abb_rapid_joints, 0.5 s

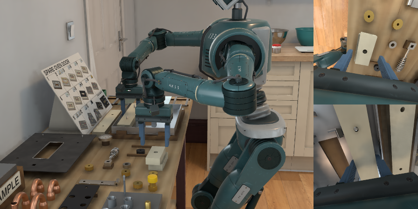R joints 89 22 -102 96 -93 78 -12, 445 -53 46, 0 0 -100, 100 -8 0, 50. L joints 12 81 -17 130 81 -92 125, 316 344 79, 0 -1 -100, 99 -13 1, 67. Torso joints 392. Base. Camera 213 1561 558, 7 -96 -28, -100 -7 -2
T_ROB_R: MoveAbsJ [88.9,22.3,-101.8,95.9,-92.6,78.2,-11.6], vmax, fine, tool0;
T_ROB_R: g_MoveTo 49.5;
T_ROB_L: MoveAbsJ [12.3,80.8,-16.7,130.5,80.6,-92.0,125.1], vmax, fine, tool0;
T_ROB_L: g_MoveTo 67.4;
Set_torso [392.1];
Set_base [0.0,0.0,0.0];

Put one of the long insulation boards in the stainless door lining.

T_ROB_R: MoveAbsJ [88.2,22.2,-102.1,95.5,-93.2,77.5,-11.7], vmax, fine, tool0;
T_ROB_R: g_MoveTo 40.0;
Set_base [-0.1,-0.1,0.0];
